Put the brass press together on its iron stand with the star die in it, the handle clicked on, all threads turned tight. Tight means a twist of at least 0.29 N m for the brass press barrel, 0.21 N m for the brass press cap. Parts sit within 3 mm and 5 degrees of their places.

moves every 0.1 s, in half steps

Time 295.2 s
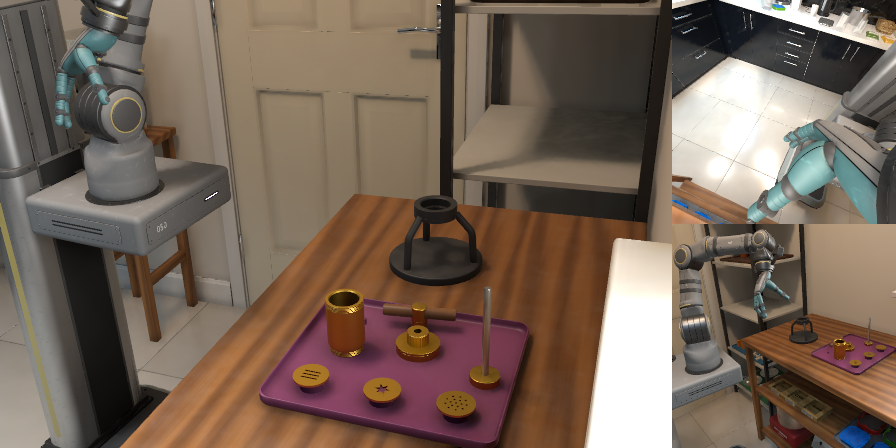C524 R406568509512583445418540542081t513490603i518589604m503590605e410530602

R501500499
B503497501
B510488505
B520477509
B530467513
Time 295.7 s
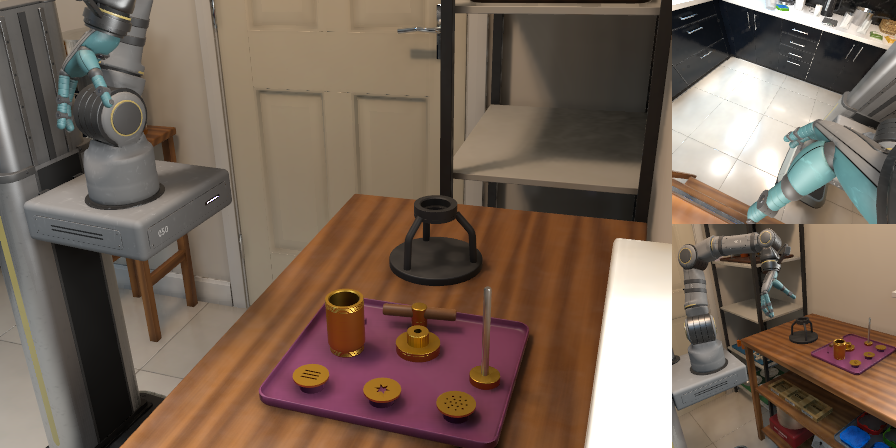C524 R410568501513582445417540540081t513490603i518589604m503590605e412530596

B537461516
B539457518
B539457517
B536460516
B530467513
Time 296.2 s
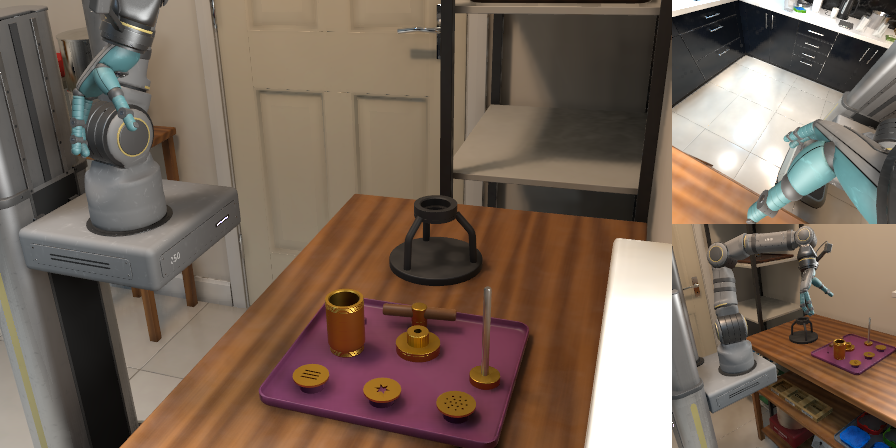C524 R423568476516583446415540536081t513490603i518589604m503590605e420530570

B521477510
B511488505
hold
hold
hold
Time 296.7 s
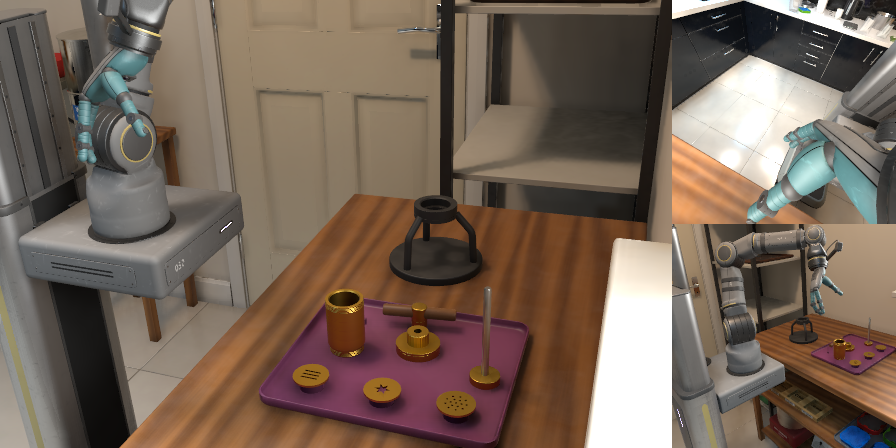C524 R427568470517582446415540534081t513490603i518589604m503590605e423530562

hold
hold
R501500499500498500500
R506500497501492499500
R513502493503482497500
R524504487507470496500
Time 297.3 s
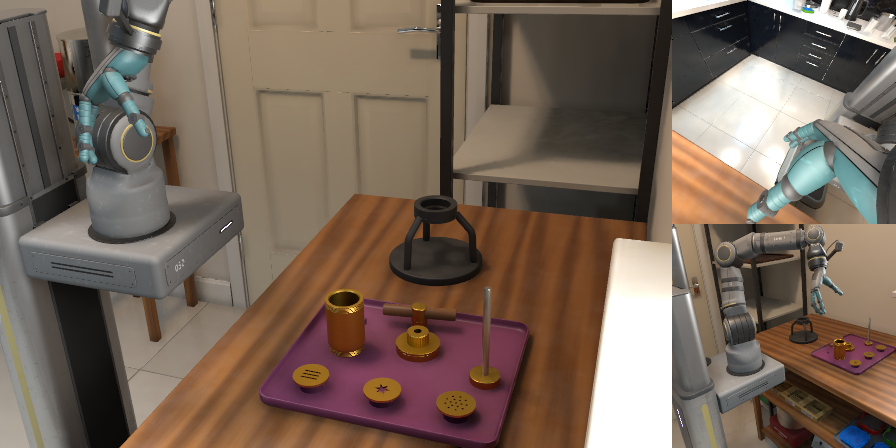C524 R428568469519583447414540531081t513490603i518589604m503590605e422530563

R535506484510456493500
R547506481511440491500
R558508479510426490500e474490483
R568508477508412489500
R576510477506402489500
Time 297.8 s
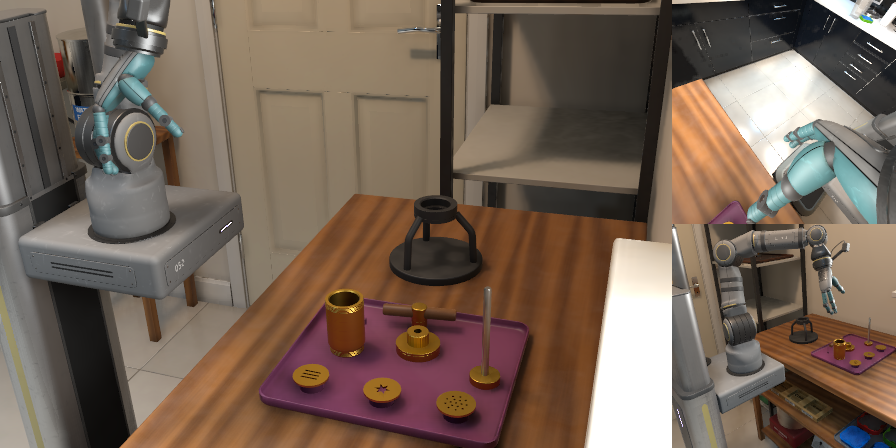C524 R439570466543584467410544496081t513490603i518589604m503590605e417528559

R583510478504392490500
R589512478499384490500
R593514480493378493500
R596518483486374494500
R596522485479374496500
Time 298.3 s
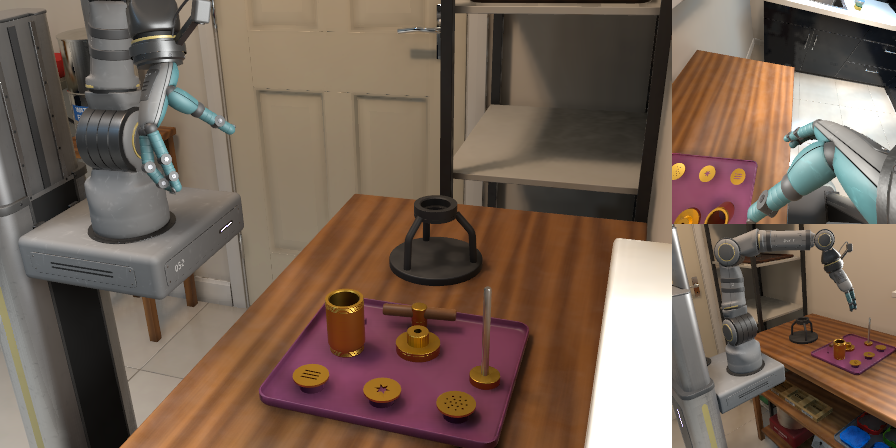C524 R457572464557581509444547432081t513490603i518589604m503590605e410526550

R595528487473374496500
R593532485467376496500
R592538484460380497500
R590546485456388499500e503510435
R586552487452394500500e512512439
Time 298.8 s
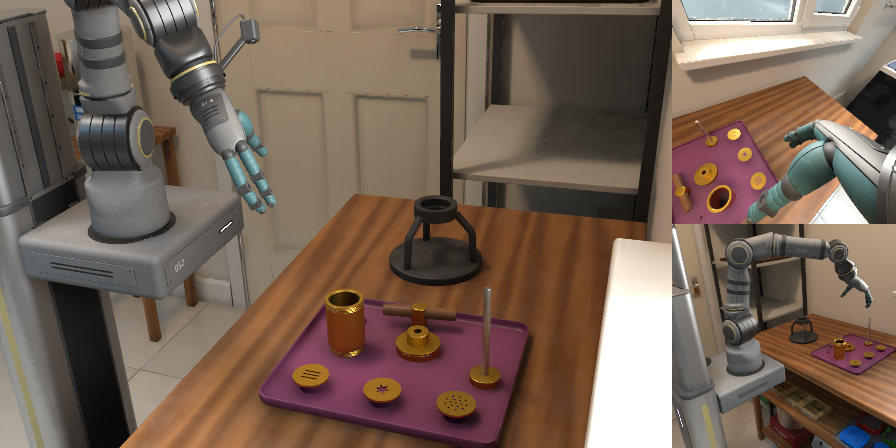C524 R475579462538586534519528406081t513490603i518589604m503590605e408527537

R582558488451402504500e521516442
R578562487449410506500e524518445
R572564487448418507500e528518449
R566564490451426507500e530518456
R559562491453434507500e531518463
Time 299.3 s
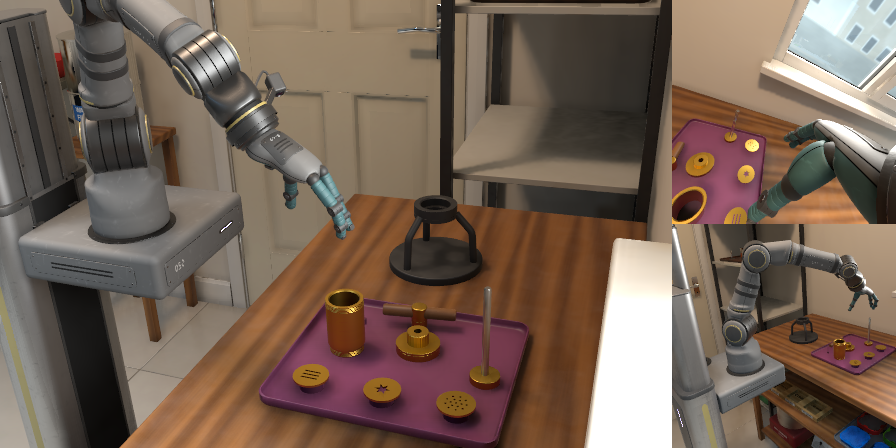C524 R490592459517597519572501431081t513490603i518589604m503590605e413530525

R552556493458442509500e530518467
R545550494460452509500e528516474
R537542497468460507500e523514480
R528534497475470506500e520512486
R520524497482478504500
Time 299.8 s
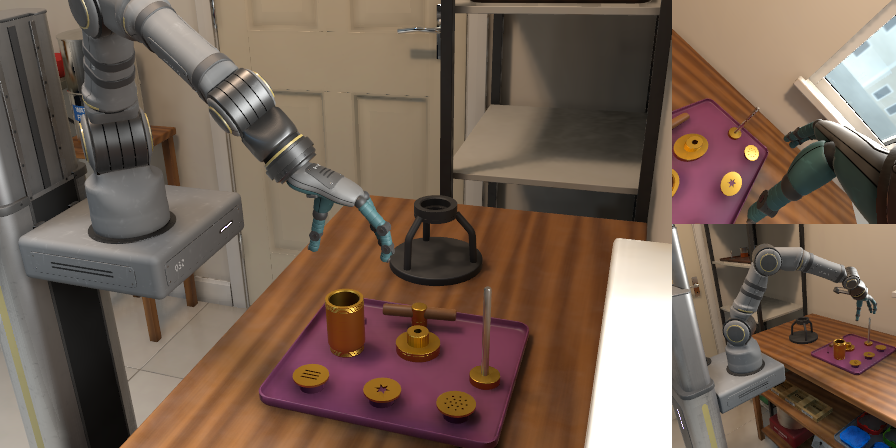C524 R499602458509600497591491461081t513490603i518589604m503590605e418533520

R511514497
hold
hold
hold
R506526497501500501500t500501501i500499501m500498500
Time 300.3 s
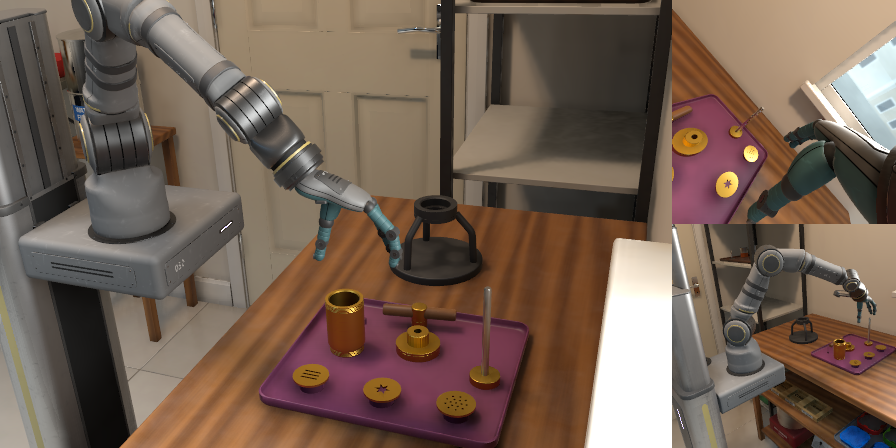C524 R500604457508599493594490466081t513490603i518589604m503590605e419534519

R511552491501500504500t500507501i500493501m500493500
R520586486504498507500t500511501i500488501m500488500
R525608483506498508500t500508501i500490500m500488500
R527622481509498508500t500506500i500494499m500495500
R527622481509500508500t500504500i500500499m500497500
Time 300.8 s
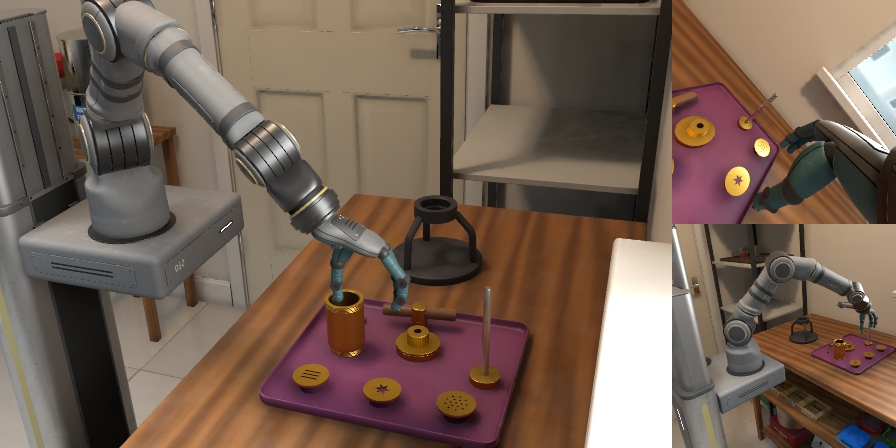C524 R504620455503600496594496467064t513500605i518576606m503577605e425541511

R520604486507500507500t500505500i500499500m500498500
R516580490t500516500i500491500m500493499
R507548496t500505500i500497500m500498500
R503522497500500503500t500497500i500502500m500501500
hold
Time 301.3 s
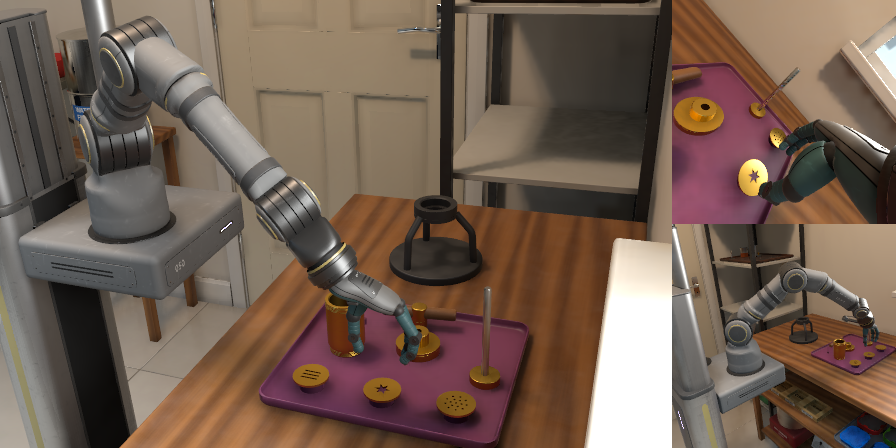C524 R507636453500600500594500467052t513509605i518572606m504574605e430550504

hold
R500500500500500500500t500498500
hold
R500510500
R500530500
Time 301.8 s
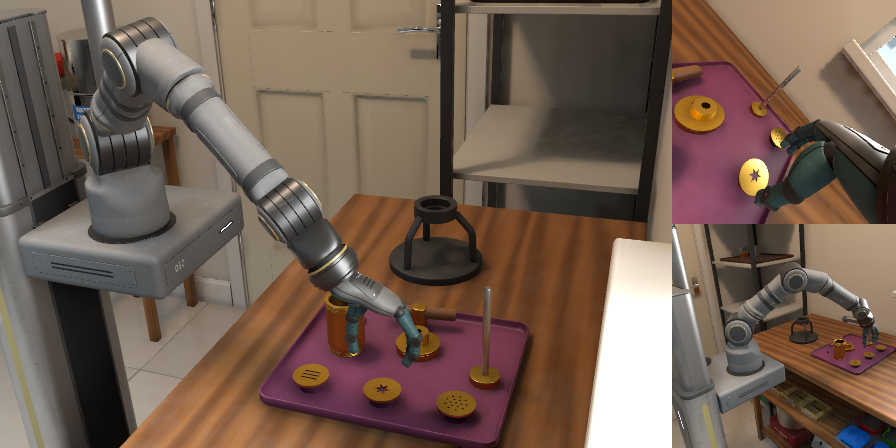C524 R507636453499600500594500467060t513503605i518576606m503576605e431550505

R500550500
R500562500
R500562500
R501554501
R500540500
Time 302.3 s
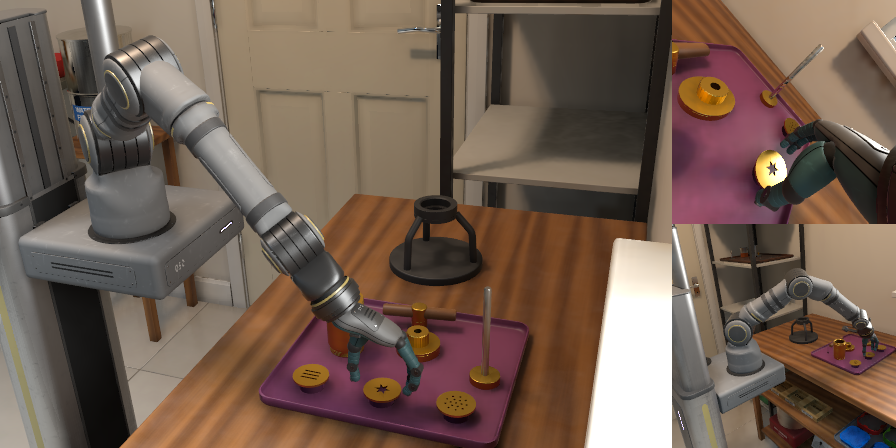C524 R507648453499600500594500467060t513503605i518576606m503576605e432555500

R500524500
hold
R500502500501500499500
hold
hold
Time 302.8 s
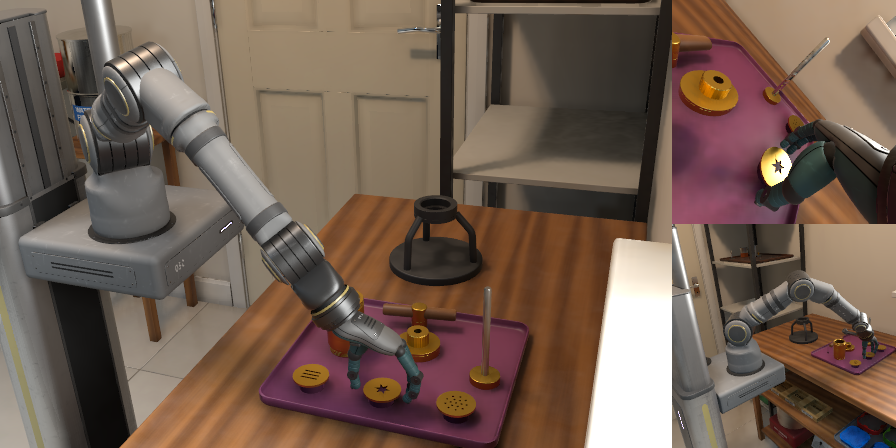C524 R507650453500600500594500467060t513503605i518576606m503576605e432557499

hold
Rt500502500i500499500m500497500
Rt500504500i500496500m500495500
Rm500495500
Rt500504500m500495500
Rt500504500i500496500m500495500
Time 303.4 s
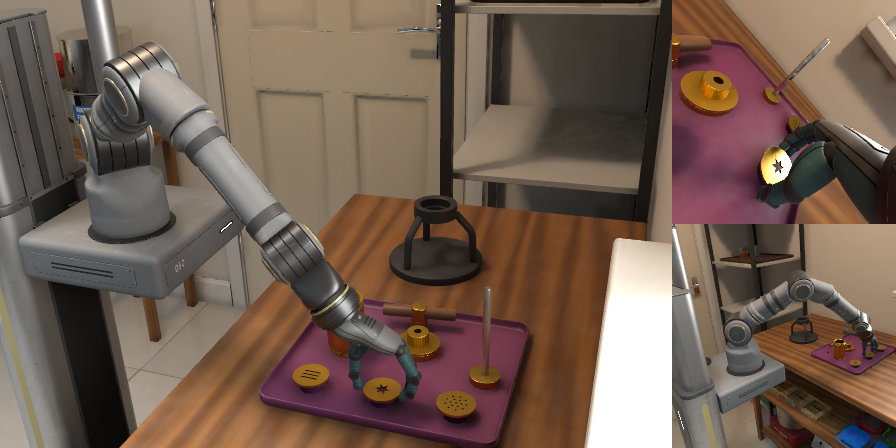C524 R507650453500600500594500467051t513507605i518572606m504570605e432557499

Ri500496500m500495500
Rt500503500i500496500m500495500
Rt500499500i500496500m499500500
Ri500495500m500501500
Ri500495500
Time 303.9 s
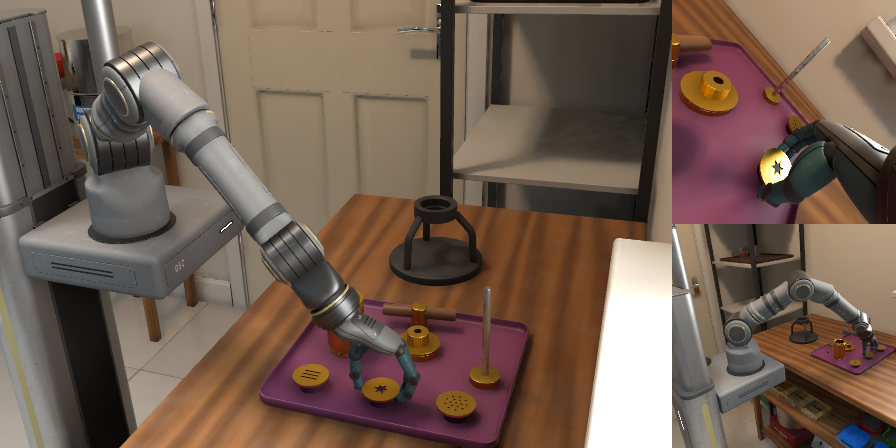C524 R507650453500600500594500467047t513507605i518566606m503568605e432557499

Rt500503500i500499500m500499500
Rt500506500i500499500m500498500
hold
Rm500498500
Ri500497499
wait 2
R500492500
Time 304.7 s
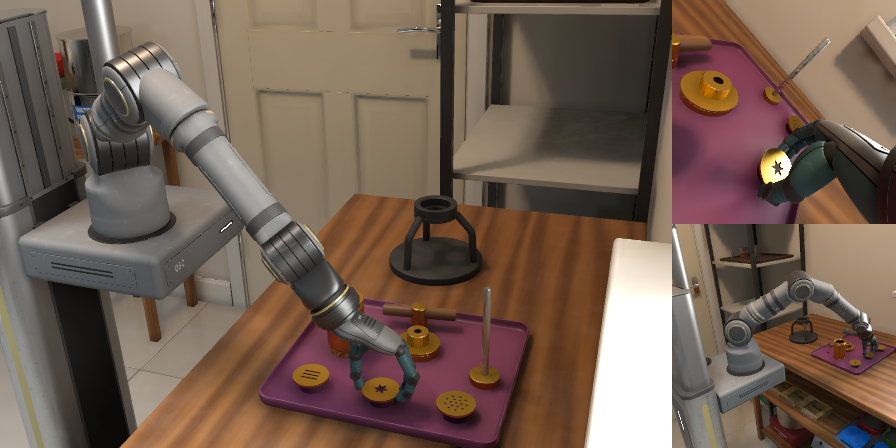C524 R507650453500600500594500467045t513509605i518566605m503567605e432557499

R501480501499500499500
R509456511493500493500
R517434525489500486500
R534420554483500477500
R550420580479500470500
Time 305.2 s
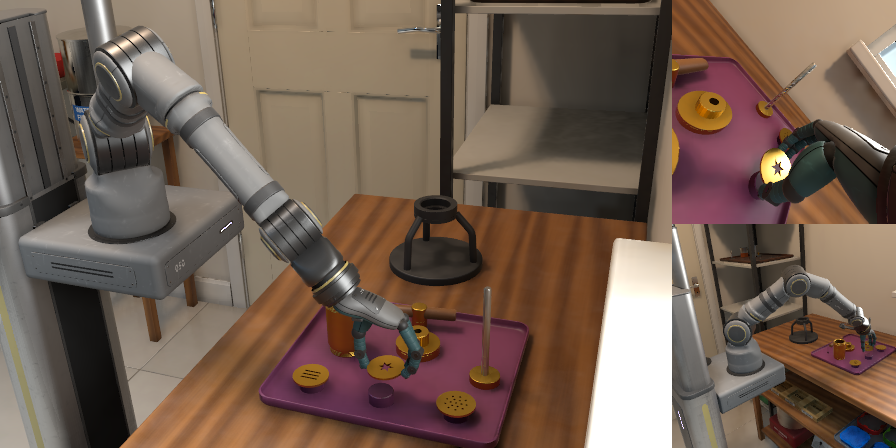C524 R509641456507600495594492467045t513509605i518566605m503567606e429551502

R561430603479500468500
R566440616481500468500
R566450624489498469500
R563454627494498472500
R559460631500498477500e510490518
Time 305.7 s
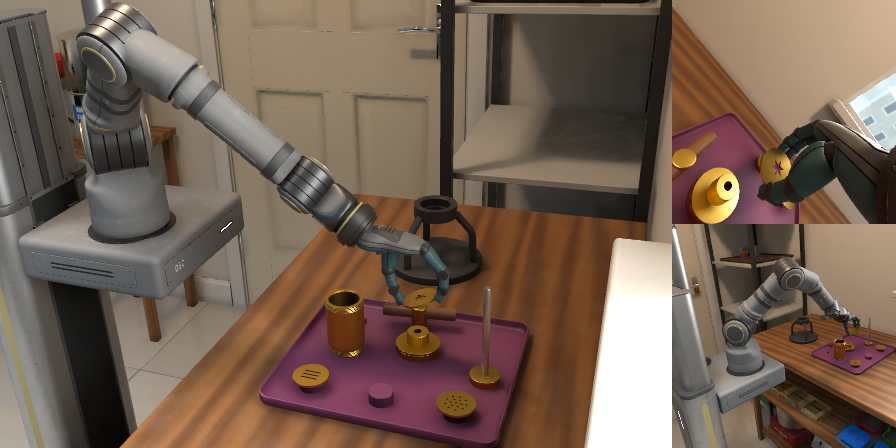C524 R523629479528595484590468469045t513509605i518566605m503567606e424545505

R553464634504498484500e521484530
R546468638508498491500
R540470641511496500500
R533474643514498508500
R527476643516498515500e534464593
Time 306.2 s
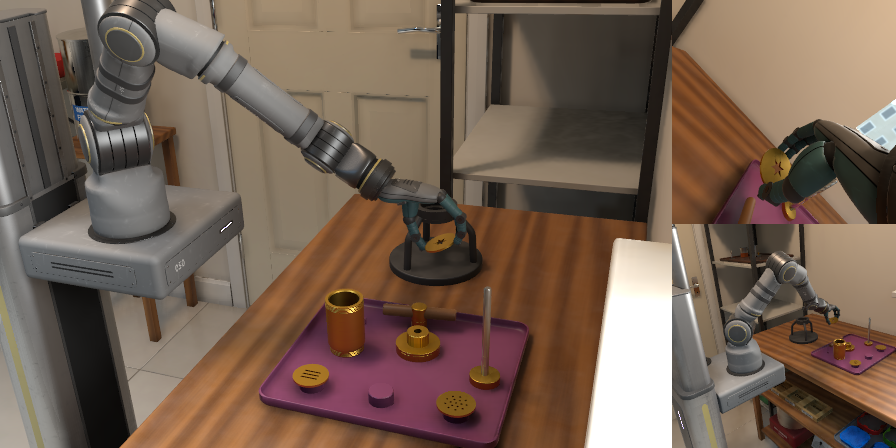C524 R532622507533594489588465469045t513509605i518566605m503567606e430540516

R522476643514498523500e532470596
R518476644514500528500e527480580
R512480647513500535500e529496554
R506486644511500540500
R499498623510498538500
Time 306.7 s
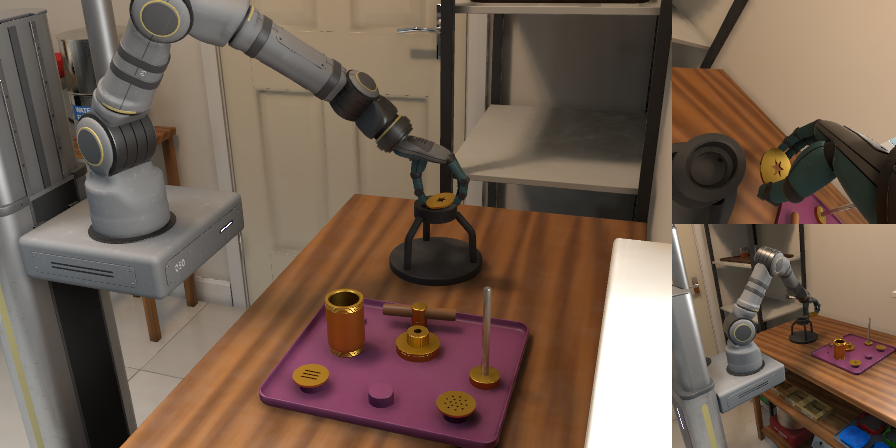C524 R535618534517598496593483466045t513509605i518566605m503567606e436537530

R496504595506498531500t501504499m500498499
R496504558503498520500
R497502528
hold
R500500500501500501500
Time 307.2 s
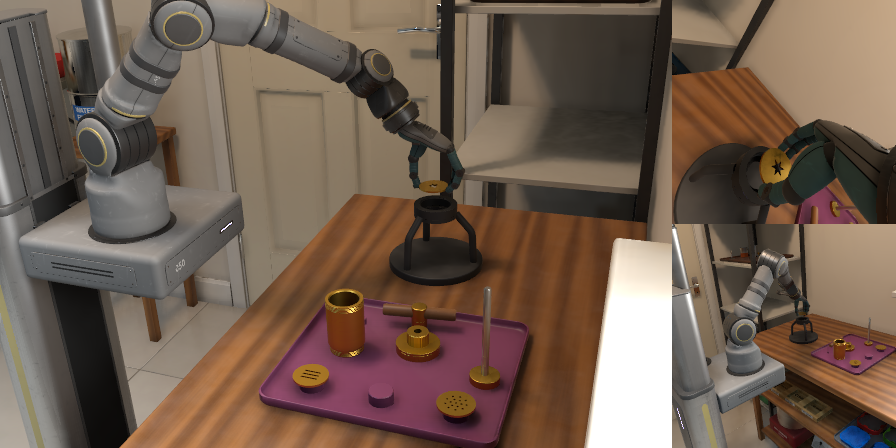C524 R534619550500600499594500467045t513508604i518566605m503566605e441540531

hold
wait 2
R499498499
R499500499
R501512496
R506526494
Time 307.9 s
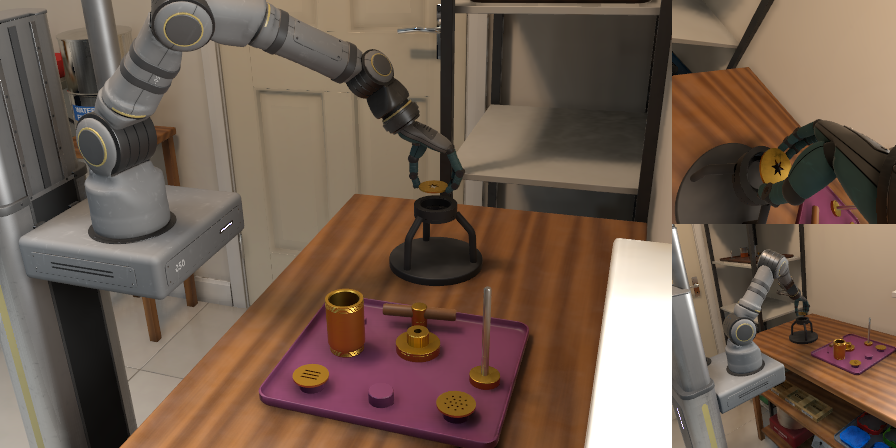C524 R534619550500600500594500467045t513508604i518566605m503566605e441540531

R506532494
R506528497
R501518499
hold
hold
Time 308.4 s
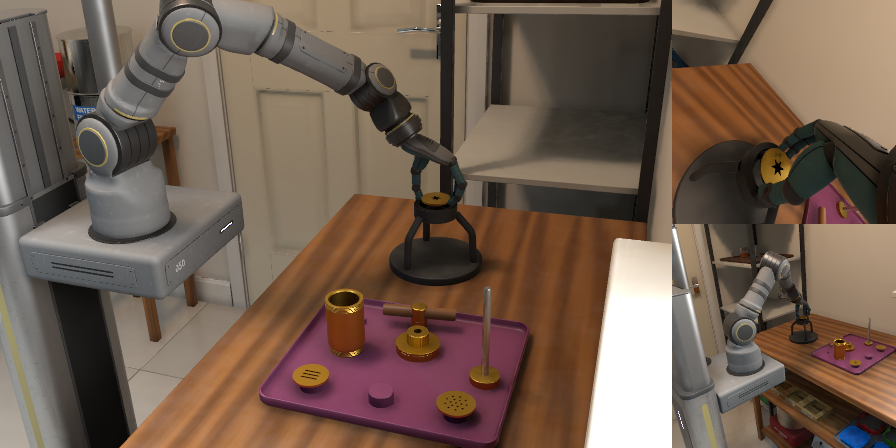C524 R535625549500600500594500467045t513508604i518566605m503566605e444542530

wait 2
Rt500502500i500499500m500499500
Rt500499500i500499500m500499500
Ri500501500m500501500
Rt500498500i500502500m500502500
Rt500498500i500503500m500503500
Rt500497500i500505500m500505500
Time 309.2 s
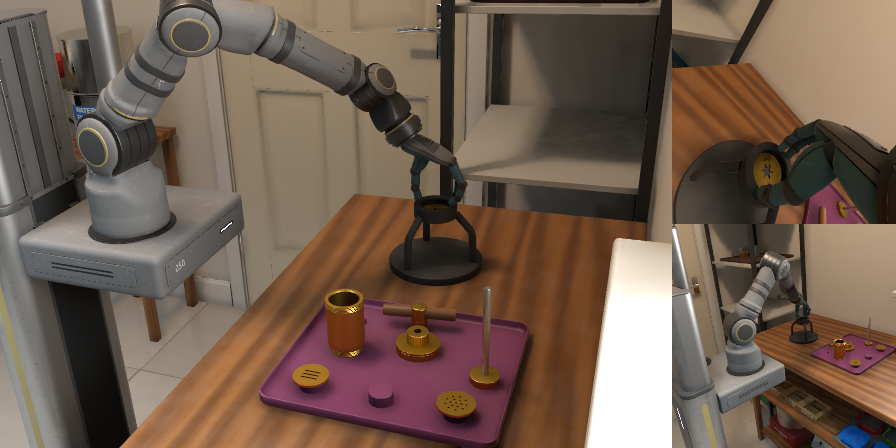C524 R535625549500600500594500467048t513507604i518567605m503567605e444542531

Rt500498500i500505500m500505500
Rt500499500
hold
Rt500501500
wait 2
R499484493499498496500t500496500i500505500m500505500
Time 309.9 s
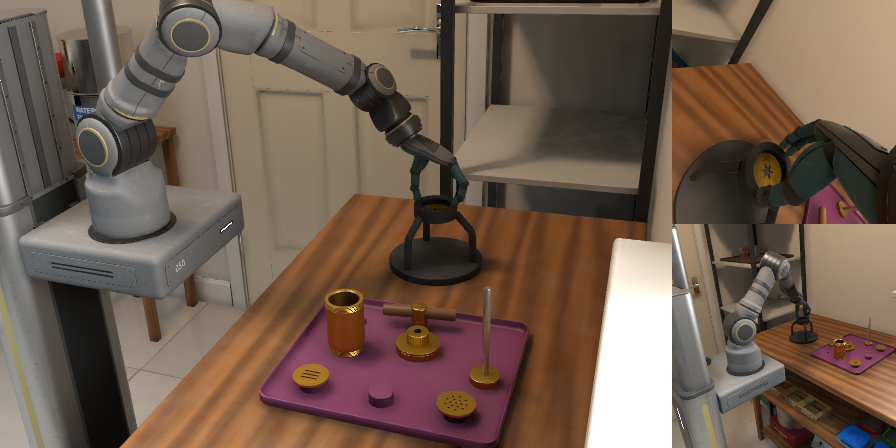C524 R535625549500600500594500467055t513505604i518573605m503573605e444542531

R497470483497494489500t500495500i500506500m500506500
R494464463491486477500
R490470445487480470500
R487480431484476468500
R481490425481474468500e456474496
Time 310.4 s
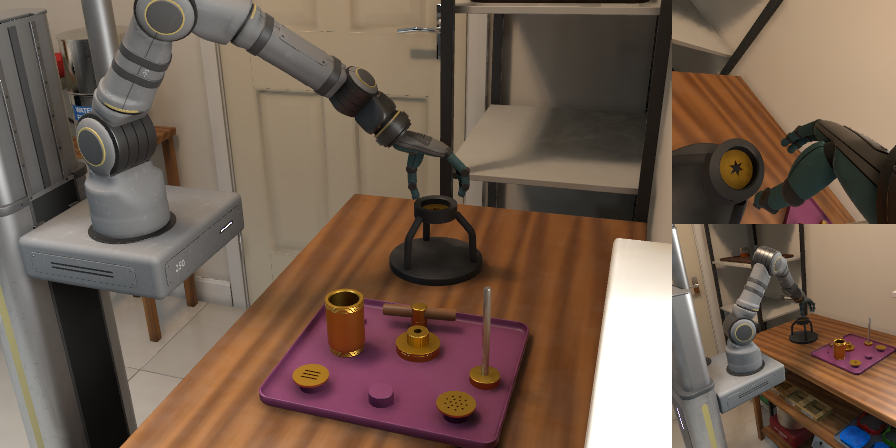C524 R535619541515599494596484476065t513501604i518578605m503578605e436537532

R476498422477472472500e460488469
R471504421474472475500
R469506418472472475500
R466506418470472476500
R459506417466470480500
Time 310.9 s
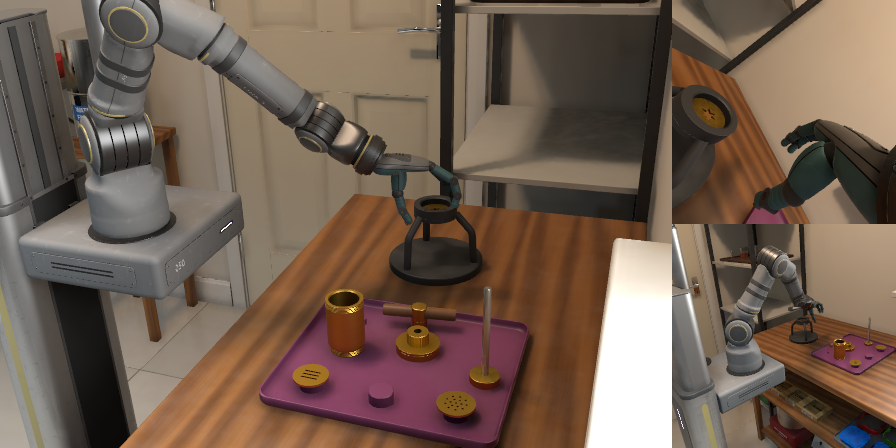C524 R529620523537591481593462502065t513501604i518578605m503578605e428536521

R453506417463470486500
R444508414462470493500
R437510413462470502500
R429514413465470510500
R425516414466472517500
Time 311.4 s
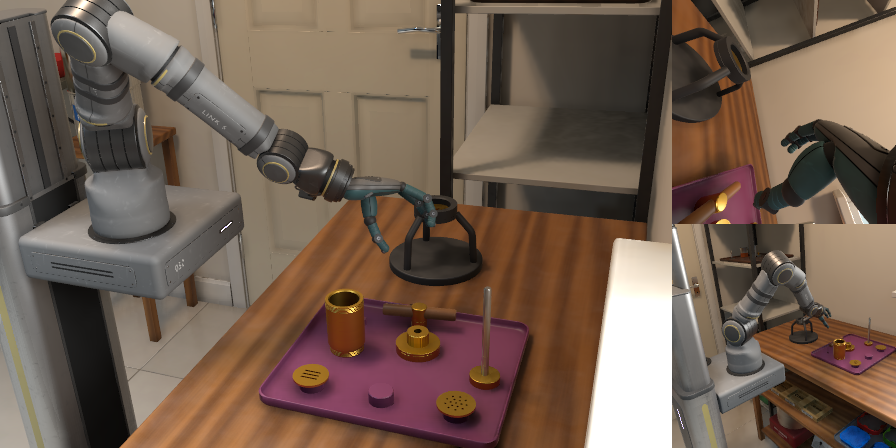C524 R519621507545584468589463528065t513501604i518578605m503578605e415539509

R420516418470472524500
R419516423475472531500
R419516425480472534500
R418518430486472537500
R428520440490476533500e436542468
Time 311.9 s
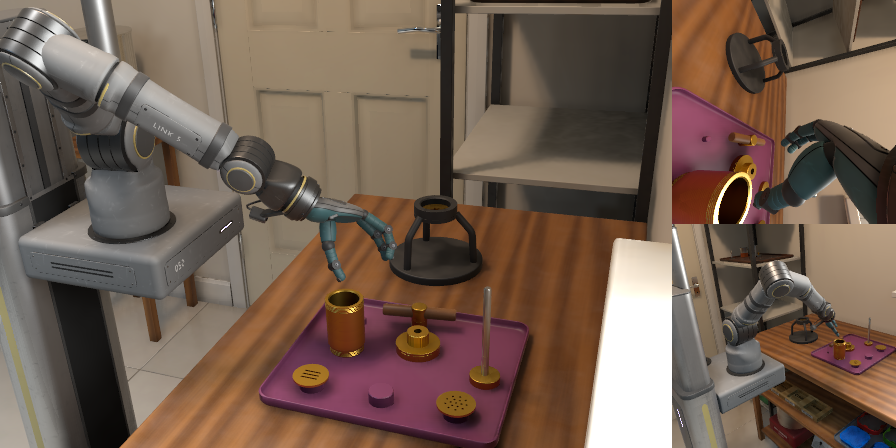C524 R501625489533586462585490552065t513501604i518578605m503578605e399545501

R440520452494480528500
R463514472
hold
R494502494501498504500
hold
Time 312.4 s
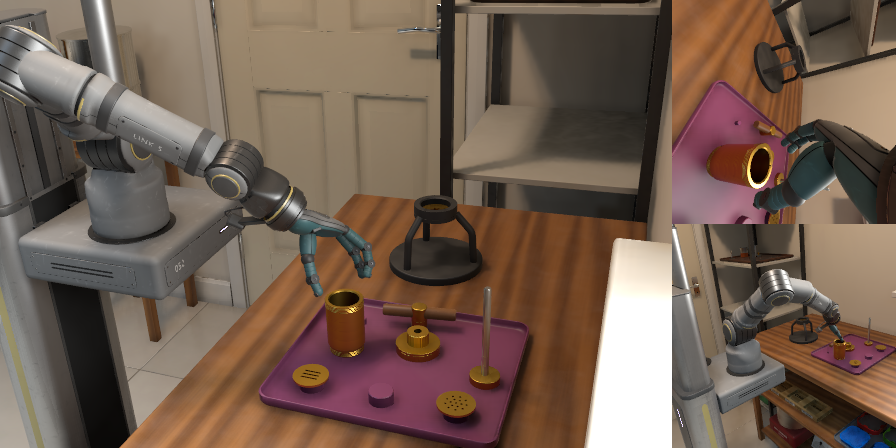C524 R494627484527589462581499558065t513501604i518578605m503578605e393550498

hold
hold
R503516500499500501500
R503530500
R503544500
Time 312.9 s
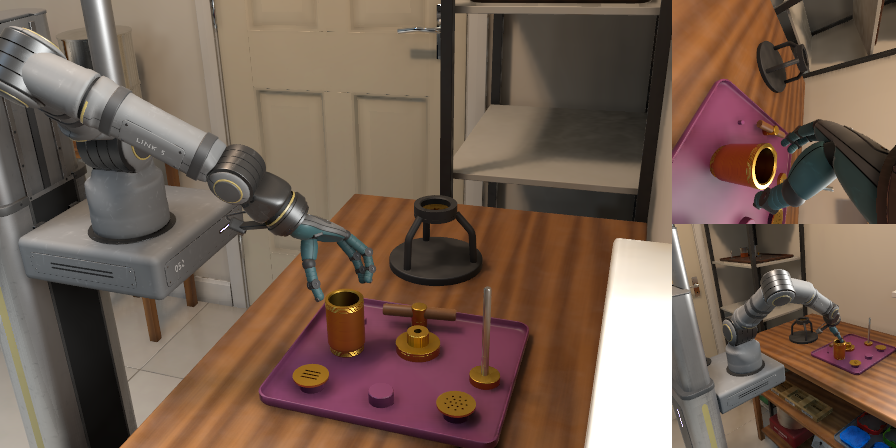C524 R494630484527589462581500558065t513501604i518578605m503578605e394550497

R503548500
R503546500
R501540501500498500500
R500526500
hold
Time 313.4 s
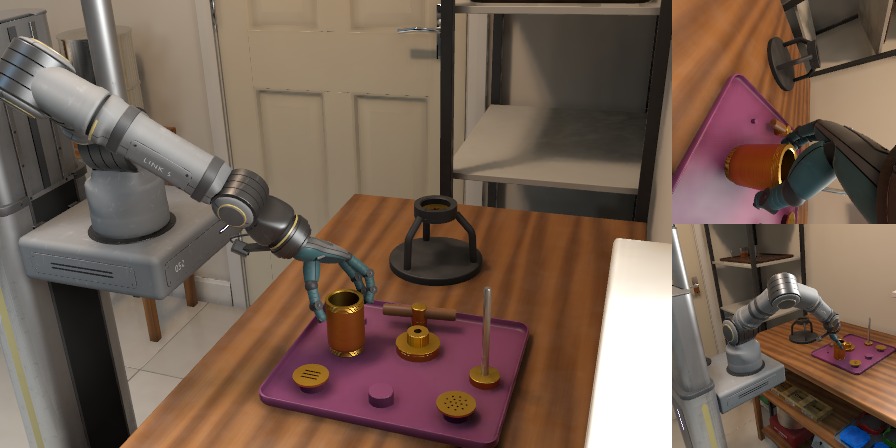C524 R495638485527589462581500559065t513501604i518578605m503578605e397553495

hold
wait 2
Rt500507500i500494500m500495500
hold
Rt500507500i500494500m500495500
Rt500506500i500494500m500495500
